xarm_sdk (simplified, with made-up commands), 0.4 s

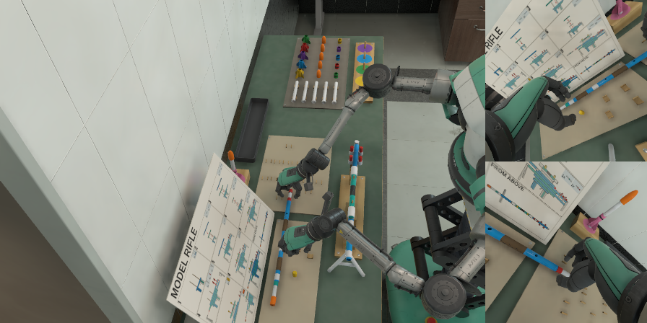R 634 -87 805, 0 0 -100, 99 -12 0, 21, tips 15 22 124, 15 72 125, 6 44 74, -10 40 66, -21 39 60. L 595 199 903, -1 0 -100, -99 10 1, 36, tips 15 -21 125, 23 -72 125, 6 -72 125, -10 -40 66, -21 -39 59. Base. Camera 540 981 2188, 15 -66 -74, -99 -9 -12
right.set_servo_cartesian([634.1, -87.0, 805.1, -179.8, 0.3, 83.2])
right.set_gripper_position(188)
right.move_thumb(15.2, 21.7, 124.4)
right.move_index(14.9, 72.3, 125.0)
right.move_middle(6.2, 43.7, 74.5)
right.move_ring(-9.9, 40.0, 66.3)
right.move_little(-20.8, 38.8, 59.8)
left.set_servo_cartesian([594.5, 198.9, 903.1, 179.6, 0.1, -95.8])
left.set_gripper_position(319)
left.move_thumb(15.2, -21.0, 124.5)
left.move_index(23.5, -71.8, 125.1)
left.move_middle(5.9, -72.1, 124.9)
left.move_ring(-10.3, -39.7, 66.3)
left.move_little(-21.5, -39.2, 59.5)
base.move(0.0, 0.0, 0.0)

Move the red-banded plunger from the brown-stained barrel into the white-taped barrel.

right.set_servo_cartesian([634.4, -87.1, 804.7, -179.8, 0.3, 83.1])
right.set_gripper_position(187)
right.move_thumb(15.0, 21.9, 124.4)
right.move_index(14.6, 72.4, 124.9)
right.move_middle(6.2, 43.7, 74.6)
right.move_ring(-9.9, 40.0, 66.7)
right.move_little(-20.4, 38.7, 59.7)
left.set_servo_cartesian([655.7, 258.8, 844.7, 180.3, 0.5, -94.4])
left.set_gripper_position(321)
left.move_thumb(15.3, -20.6, 123.7)
left.move_ring(-10.4, -39.8, 66.5)
left.move_little(-21.2, -39.0, 58.9)
base.move(0.0, 0.2, 0.0)
